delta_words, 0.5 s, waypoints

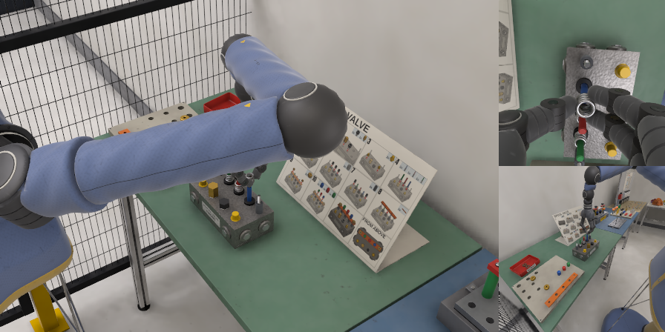R 3 1030 1235, 0 100 1, -83 0 -56, 10, tips 0 -16 176, 15 16 178, -15 16 178. Base. Camera 1174, 0 63 78, 100 0 0

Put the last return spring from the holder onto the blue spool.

R down 36 close 10t500509496i500494498m500493497
